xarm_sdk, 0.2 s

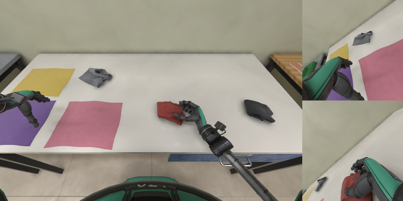R 435 -133 866, 45 87 -18, 89 -46 0, 56, tips 15 11 125, 21 82 125, 4 83 125, -12 83 122, -28 85 109. L 376 439 938, 0 -1 -100, -98 -18 0, 96, tips 15 12 123, 21 -106 124, 4 -106 125, -12 -107 122, -28 -105 102. Base. Head 0 49. Camera 104 1 1359, 61 0 -79, 0 -100 0
right.set_servo_cartesian([434.7, -132.6, 866.2, -178.5, -79.6, 61.2])
right.set_gripper_position(499)
right.move_thumb(14.8, 11.2, 124.6)
right.move_index(21.0, 82.2, 125.2)
right.move_middle(4.0, 82.7, 125.2)
right.move_ring(-12.4, 83.1, 122.0)
right.move_little(-27.6, 84.6, 109.5)
left.set_servo_cartesian([375.6, 438.5, 937.7, -179.9, -0.5, -79.4])
left.set_gripper_position(850)
left.move_thumb(15.0, 12.1, 122.9)
left.move_index(21.2, -105.8, 124.2)
left.move_middle(3.8, -106.2, 125.3)
left.move_ring(-12.4, -107.1, 121.7)
left.move_little(-27.7, -104.6, 101.9)
base.move(0.0, 0.0, 0.0)
head.move(0.1, 48.7)

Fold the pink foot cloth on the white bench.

right.set_servo_cartesian([422.7, -154.6, 870.6, -178.7, -78.5, 61.4])
right.set_gripper_position(500)
right.move_thumb(14.9, 10.9, 124.2)
right.move_index(20.7, 82.5, 124.9)
right.move_middle(4.2, 82.9, 124.7)
right.move_ring(-12.4, 83.3, 122.1)
right.move_little(-27.5, 84.5, 109.4)
left.set_servo_cartesian([375.4, 438.4, 937.9, -179.9, -0.5, -79.4])
left.move_thumb(15.1, 12.4, 123.5)
left.move_index(20.9, -106.1, 124.3)
left.move_middle(3.6, -106.3, 125.7)
left.move_ring(-12.4, -107.2, 121.3)
